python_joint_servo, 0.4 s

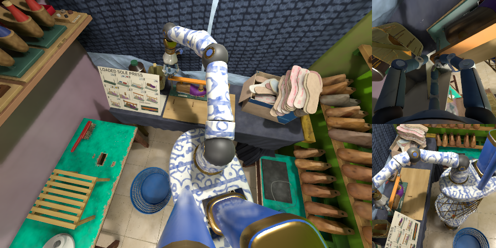R joints 19 67 54 57 137 -74 24, 665 69 940, -2 13 -99, -100 1 2, 30, tips 0 -22 147, 20 10 147, -20 13 147. Torso joints 569. Base. Head -15 66. Camera -3 136 1570, 39 -11 -91, -26 -97 0
arm.servo_j([0.335, 1.164, 0.950, 1.002, 2.391, -1.296, 0.424])
arm.gripper.move(0.030)
arm.move_thumb(0.000, -0.022, 0.147)
arm.move_index(0.020, 0.010, 0.147)
arm.move_middle(-0.020, 0.013, 0.147)
torso.move(0.569)
base.move(0.000, 0.000, 0.000)
head.move(-0.261, 1.153)

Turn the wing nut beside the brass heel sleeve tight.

arm.servo_j([0.316, 1.132, 0.842, 0.990, 2.494, -1.270, 1.061])
arm.gripper.move(0.029)
arm.move_index(0.019, 0.012, 0.147)
arm.move_middle(-0.020, 0.009, 0.146)
head.move(-0.261, 1.151)
